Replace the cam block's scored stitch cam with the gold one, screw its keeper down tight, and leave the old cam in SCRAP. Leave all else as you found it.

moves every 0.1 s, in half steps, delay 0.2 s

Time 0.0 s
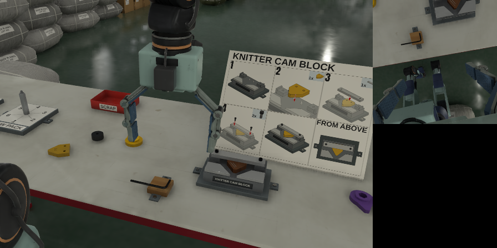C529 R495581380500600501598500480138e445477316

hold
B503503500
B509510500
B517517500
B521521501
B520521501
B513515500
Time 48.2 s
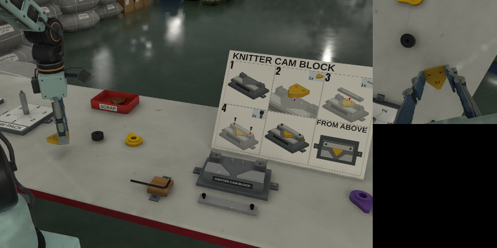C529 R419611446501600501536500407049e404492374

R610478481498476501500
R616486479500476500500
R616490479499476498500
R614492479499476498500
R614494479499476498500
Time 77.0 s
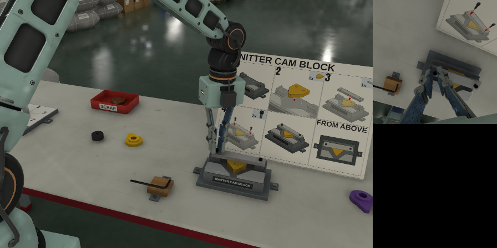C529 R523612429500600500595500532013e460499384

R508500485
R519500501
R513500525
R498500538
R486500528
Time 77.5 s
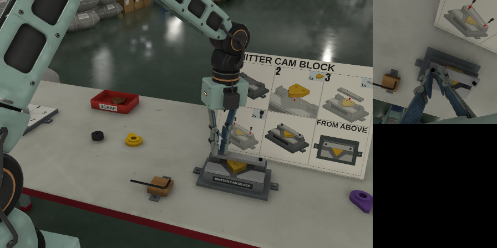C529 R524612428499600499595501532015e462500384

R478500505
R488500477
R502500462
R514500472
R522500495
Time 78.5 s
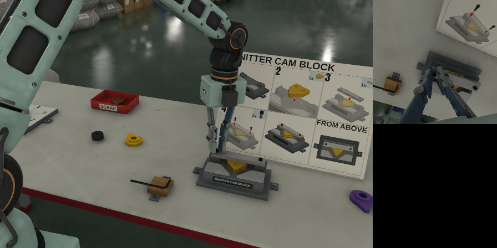C529 R522612432500600500595501532013e461500385

R502500462
R514500472
R522500495
R513500525
R498500538
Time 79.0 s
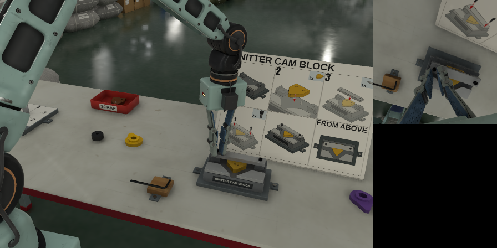C529 R524612427500600500595500532014e461499383

R486500528
R480500504
R486500478
R502498462
R515500469
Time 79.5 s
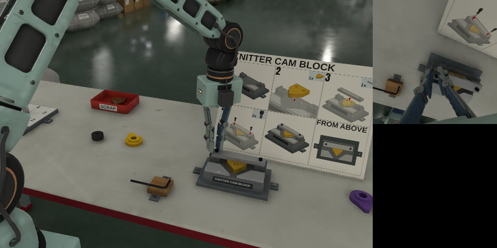C529 R522612430501600501595499532015e459499384

R524500489
R514500522
R498500538
R483500532
R479498507
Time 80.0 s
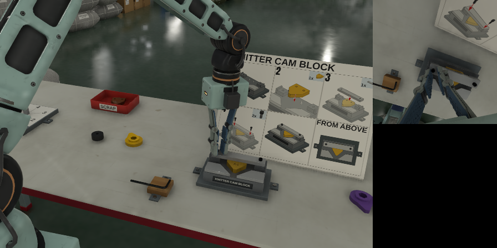C529 R523612430499600499595501532014e461501385

R488498477
R502500462
R515498469
R523498492
R514502522
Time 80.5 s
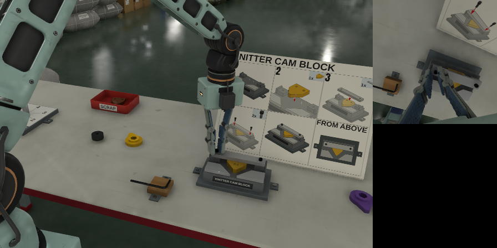C529 R523612427500600501595499532013e460498382

R498502538
R486502528
R479500507
R488500477
R502500462
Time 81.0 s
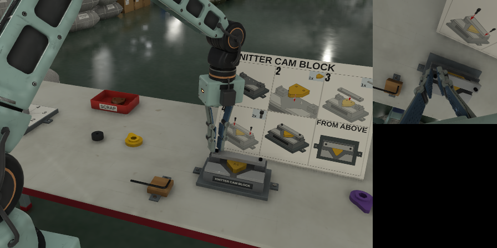C529 R522612431500600500595500532014e460500384

R514502472
R522500495
R512500523e506520524
R498500538e493516524
R484502529e485502510
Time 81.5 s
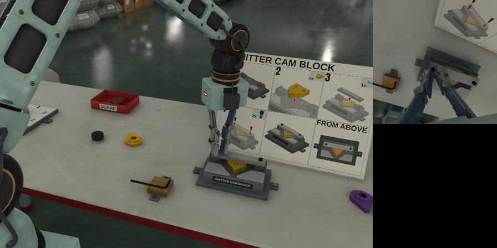C529 R524612428499600500595501532015e461500384

R479500507e482486492
R486500478
R501500463
R515500474
R522500495
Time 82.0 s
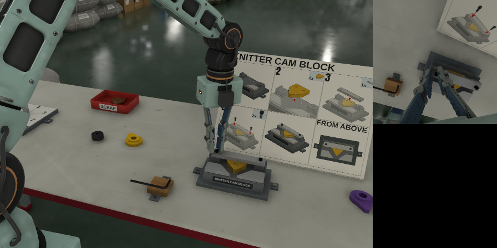C529 R523612428501600501595498532015e459498383

R512500523
R498500538
R486500528
R480500504
R488500477
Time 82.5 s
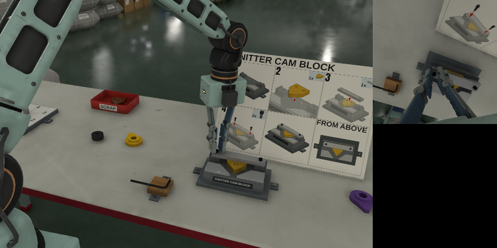C529 R522612431499600500595501532013e460501385

R501500463
R514502472
R520502494
R508500511
R492500515
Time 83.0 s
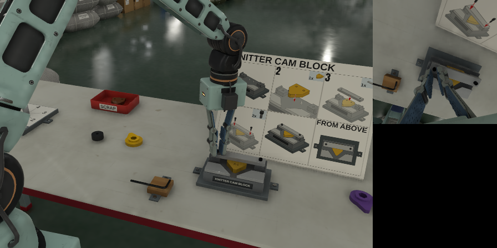C529 R524612427500600500595500532014e461499383

R491500514
R496500505
hold
hold
R500500500500548500487
R500500500499598498500
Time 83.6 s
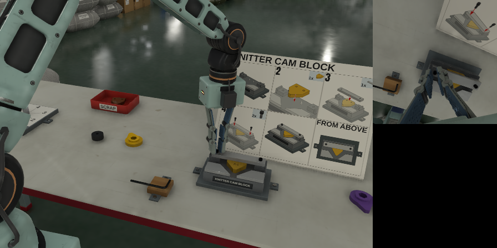C529 R523612429500600500595500532013e460499384

R499500503499612498500e474514528
R499498503502612499500
R499498503502616499500
R500500500500470500500
hold
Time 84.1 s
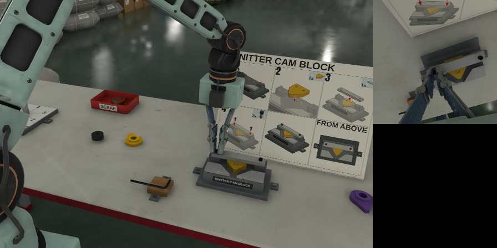C529 R523612429500600500584500445008e455503390

hold
hold
hold
R500500500498500501511
hold
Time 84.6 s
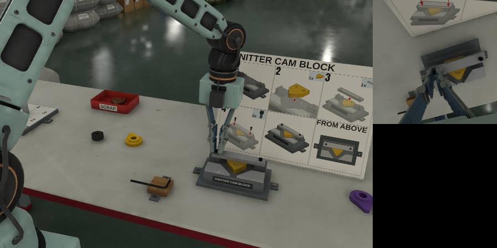C529 R523612429500600500594500467008e457501387

hold
hold
R500496500
R500486500
R494478497501494502500
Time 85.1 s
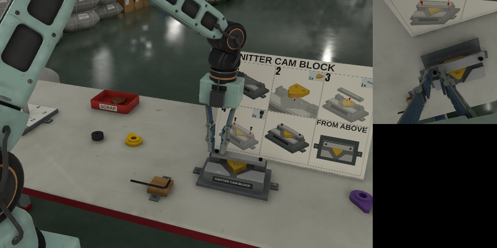C529 R523612429500600499594500467019e457501388

R475476488503476505500
R455478479505454509500
R429486465507434512500e484458449
R406496455510420515500e481454440
R395500452514414517500e482456433
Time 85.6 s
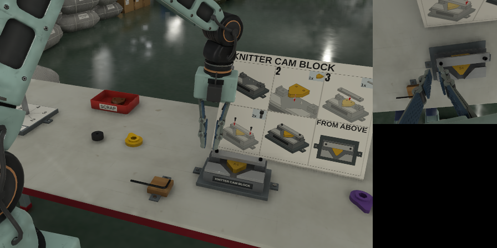C529 R513606424494600502600506499019e454494379

R395502452516412517500
R393510453520410516500
R401522456524412514500
R425544466523420513500
R450560479522432511500
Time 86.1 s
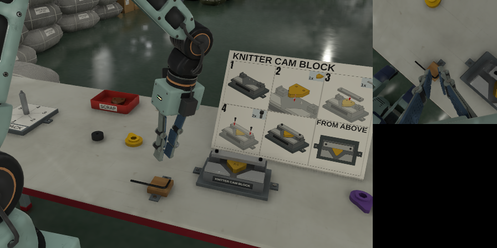C529 R485608411477597507566510575019e450484361

R476558490518448508500
R494542497513466507500
R500522500506482503500
hold
R500500500
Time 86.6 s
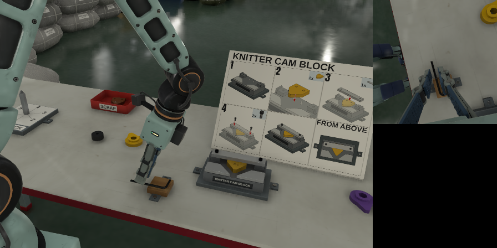C529 R478621409467594509528500596019e458487365

hold
R499504498
R498512496
R498518496501502502500
R499520498
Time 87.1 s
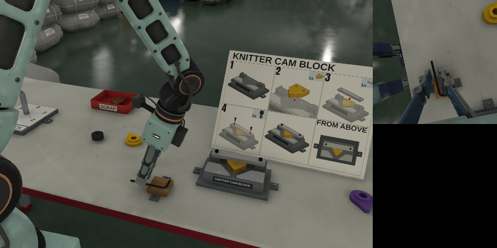C529 R478622408468594509528500596019e458488365

R499518498
R500514500
R501508502
hold
hold
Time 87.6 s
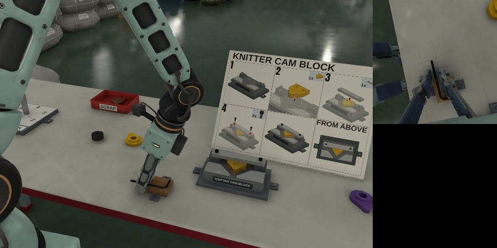C529 R478626408467594510529500596019e461490367

R499500498502500499481
R497500499499498498500
R497490499492498502500
R499482498484500504500
R499480489476500506500
R496482480469500510500
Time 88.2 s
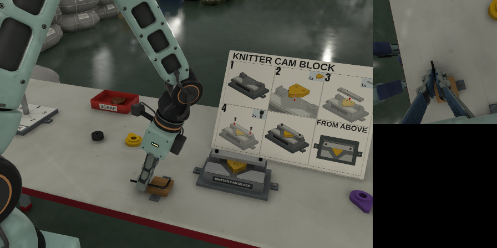C529 R477625408466594506528504596005e459490368

R495488473465500510500e499524544
R495494469465500510500
R492500468465500510500
R493504470465500510500
R495512482465500510500
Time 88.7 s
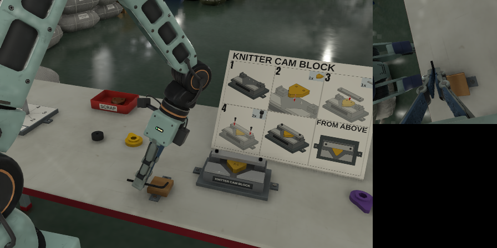C529 R476621401458588479527534590004e460496379

R498518496469500510500
R501514506480500506500
R502506512492500502500
R502498512
R503492510502500499500
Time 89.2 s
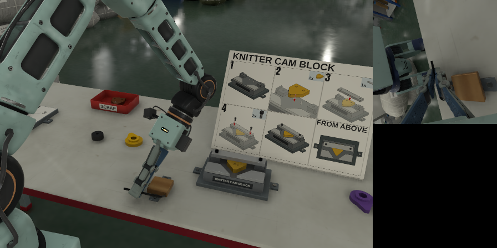C529 R475625399452576457523558578004e464507390

R503490510512498496500
R503492510520498496500
R502492508528500494500
R504492507534500491500
R504492507536500487500
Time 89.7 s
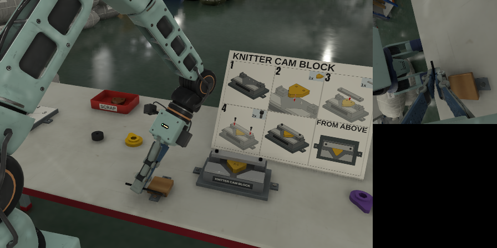C529 R476623402454581464524550583004e462501384

R503494510535500488500
R502496512535498490500
R502496512538498491500
R502498512536498492500
R502498508530500493500
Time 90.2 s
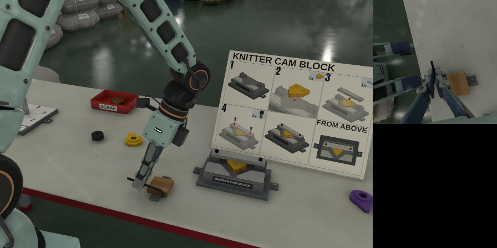C529 R476621403463593493528518594004e458489368

R502488504518500495500
R502476504507500496500
R508470514498500492500
R512470523495498487500
R509480518497498490500
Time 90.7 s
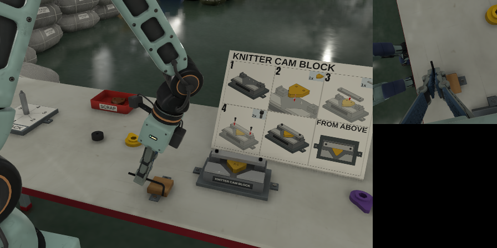C529 R477618405469594510529499596004e455485360

R503494505498500496500
hold
hold
R500472500500498500500
R506444503501496497500
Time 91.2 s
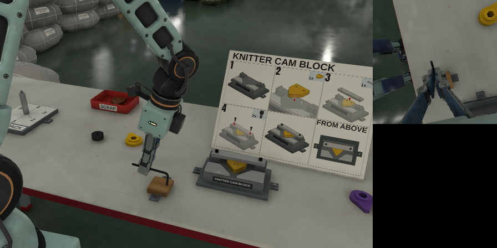C529 R479614408474596508528499596004e452484360

R529434521503494496500
R558440544503492496500
R582464560503490496500
R594486570503490496500e546536564
R592502569503490496500e549542566
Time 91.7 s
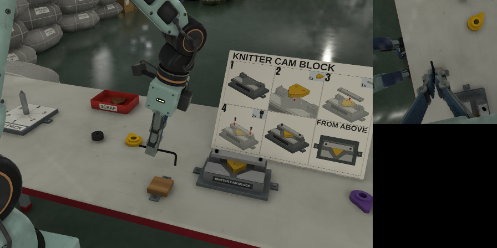C529 R487600414476597509523497597004e453484359

R579508562504492495500e546542555
R558516544504494495500
R535524527504496495500
R516518512
R505506504502500499500
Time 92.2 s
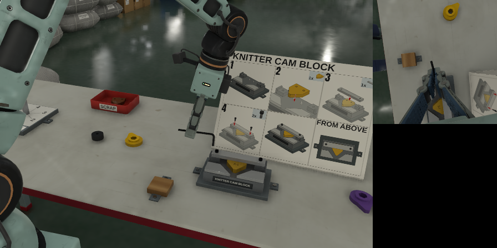C529 R508602430478597509515494599004e464494373

R500500500
hold
hold
R500502500
R502504499498500501500
R500506500
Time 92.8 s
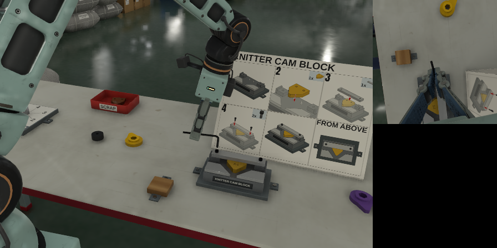C529 R509603431479597510515493599004e464494373

hold
R500504500
R500504500
R500504500
R500504500
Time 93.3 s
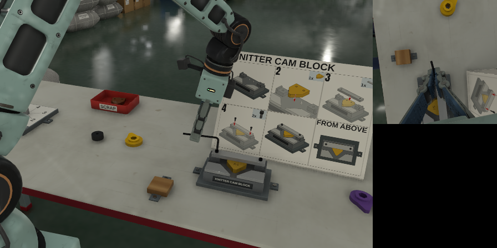C529 R509605431478597509515494599004e465495374

hold
R500502500
R500504500
hold
R500504500
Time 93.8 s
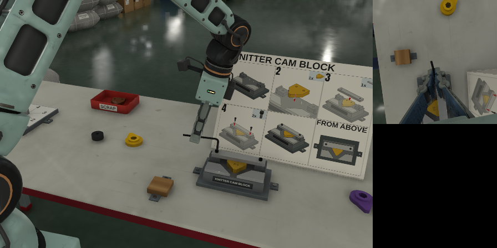C529 R509605431478597509515494599004e465495374

R500500500
hold
hold
hold
hold
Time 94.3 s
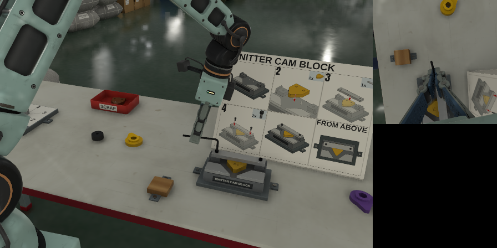C529 R509606431478597509515494599004e465495374

hold
R501502502499504498500
R501506506498512496500
R503506514499528498500
R507504521500546500500
R511504524500554500500
R513504525500554500500
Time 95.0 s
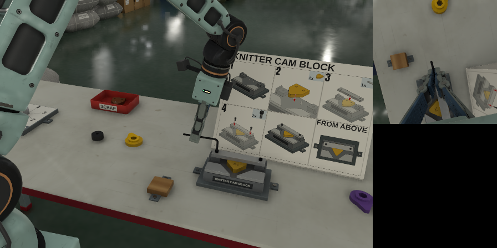C529 R509606434482598512535495594003e463495375

R517504523501554502500
R518504520503554501500
R519504519502554499500
R520504516502554499500
R524502514502554499500
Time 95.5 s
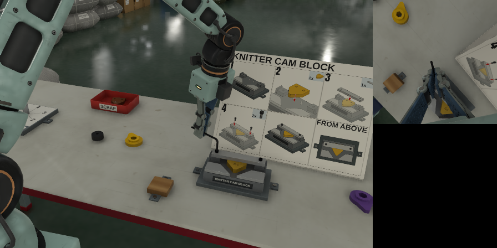C529 R514606440490598519576495565003e460495378

R525498512502554499500
R526498511499554498500e481506519
R527498508499554498500e477506521
R528498505501556497500
R527498504501556497500
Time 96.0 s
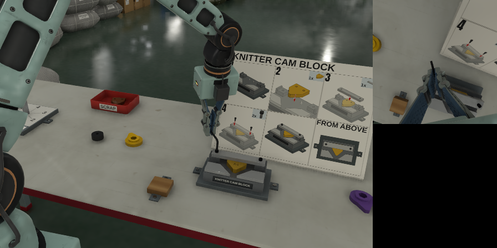C529 R520607443500598522598496519004e457497382

R527498499501554497500
R526498497501554497500
R527498495499556498500
R526496493499554498500
R516496496501534497500
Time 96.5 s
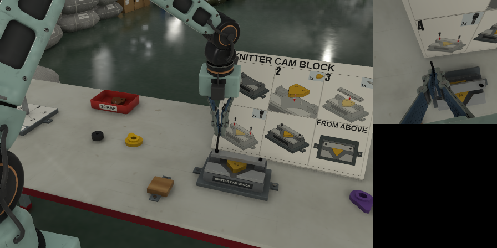C529 R527607443511598519595496470004e453499386

R506496499499514498500
R503496501499506498500
hold
R504496498499508498500
R514496492500532500500
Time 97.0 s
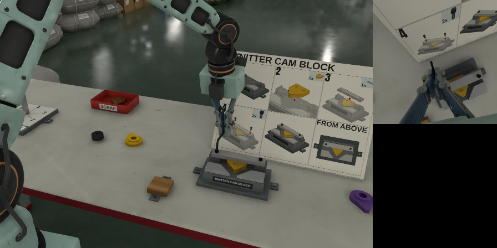C529 R529607442514598517590495457004e452500388

R524496485500556500500e480520527
R525496480499568498500
R523496476498570496500
R523496472501570497500
R520496466501572497500
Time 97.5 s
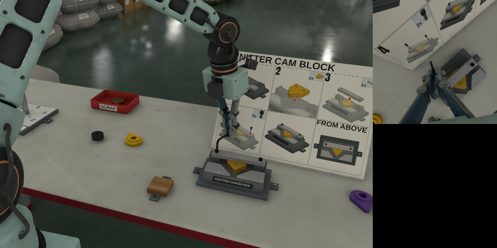C529 R534607439519598509562495422005e448505394

R517496464499572498500
R511496462499572498500
R507496458499572498500e482532530
R501496456499572498500e484532529
R496494454496572497500
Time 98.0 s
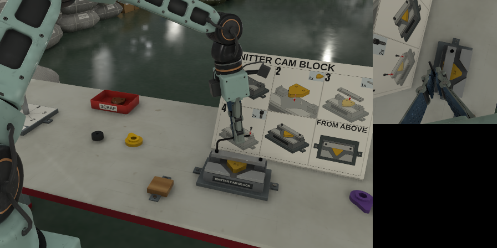C529 R537607432521598498505496400007e445511401

R491494453496572500500
R484494454496574500500
R477494453497574499500
R472494456496572502500
R465496460496572502500
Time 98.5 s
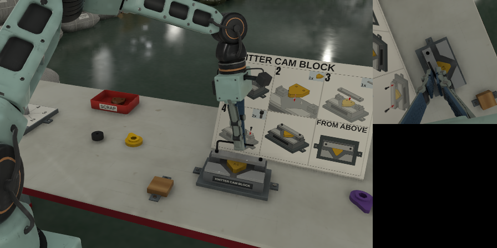C529 R537607423516598486446497416008e443518406

R459496463495572503500e493526517
R453494468496574505500e495526516
R449494473497572506500e498522513
R447494478497568506500
R454494486497544506500
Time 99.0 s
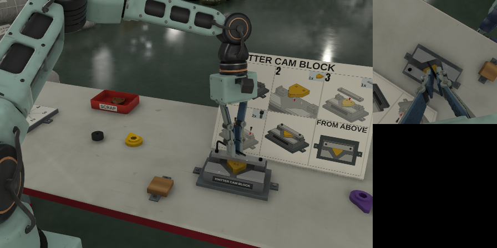C529 R532607417506598480407498464009e442523409

hold
hold
R470496496498508508500
hold
hold
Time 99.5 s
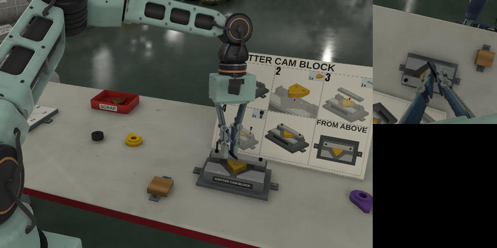C529 R529607416502598479402498481009e442524410

R478494498497488506500
R487494500497470506500
R495494503498464505500
R502494508498464505500
R508494511500464504500
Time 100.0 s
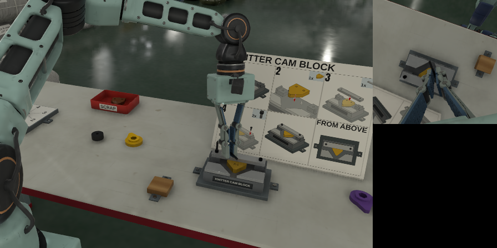C529 R529607416505597478408497462005e441523409

R511496512500464504500
R506492508502478504500
R500486504502484504500
R501488502499458512500e510484490
R504498503500424521500e526476481
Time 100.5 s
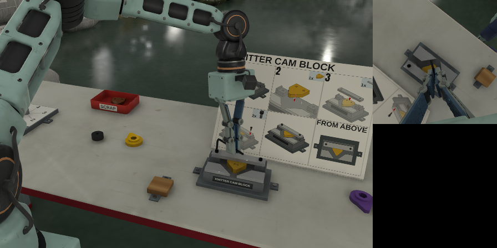C529 R532605418509598480421495439004e443519407

R506502506502408524500
R505500504503404523500
R503500505505404522500
R506500506505402522500e535478472
R506500506506402520500e533482473
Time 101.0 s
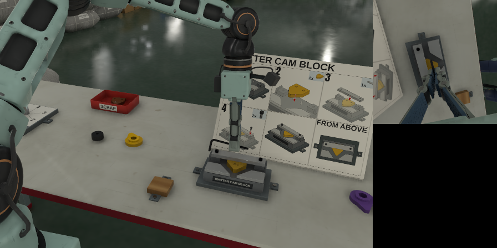C529 R533604420502599487494487401004e451511399

R504500507509404518500e532480471
R505498504510404515500
R506500506512402514500
R506500506514402513500
R506500506515402510500
